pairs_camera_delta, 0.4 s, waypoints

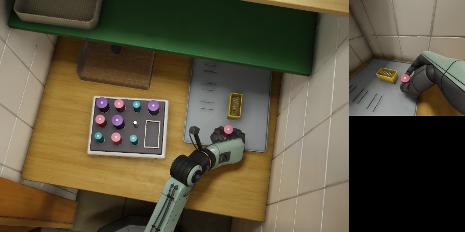R 171 49 1398, 7 -42 91, 99 10 -2, 11, tips 20 35 148, 21 78 150, 8 52 86, -13 48 76. Base. Camera 2273, 0 -26 -97

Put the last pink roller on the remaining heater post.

position x=-50 y=-12 z=-34 rotation rx=+0.0 ry=-1.4 rz=-5.1 grip=-11 thumb thumb_x=+2 thumb_y=+17 thumb_z=-5 index index_x=+3 index_y=-16 index_z=-5 middle middle_x=+0 middle_y=+0 middle_z=-6 ring ring_x=+0 ring_y=+1 ring_z=-5 | base forward=+0 left=+0 turn_left=+0.0
